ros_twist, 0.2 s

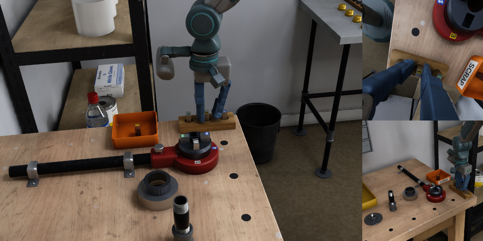R 551 -285 37, 3 0 -100, 97 -25 3, 21. Camera 862 514 594, -25 -79 -55, -94 33 -5

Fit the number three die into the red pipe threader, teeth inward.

twist: {linear: {x: -0.001, y: 0.004, z: -0.004}, angular: {x: 0.01, y: 0.00, z: -0.04}}
gripper: {position: 0.000}
